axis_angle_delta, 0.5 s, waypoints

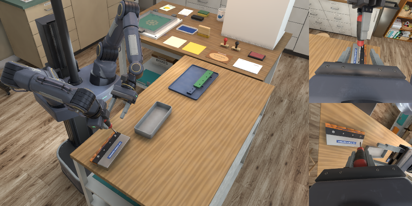R 532 -166 198, -14 41 -90, -59 70 41, 29. L 510 -97 193, 27 -82 -50, -95 -31 0, 60. Camera 1221 -571 996, -53 53 -66, 71 71 1

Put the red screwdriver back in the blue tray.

right position: 0.0 0.1 -1.0; rotation: 0.06 0.51 -0.86 20.4; gripper: 0.0
left position: 0.0 0.0 0.0; rotation: -0.60 -0.79 0.15 0.1
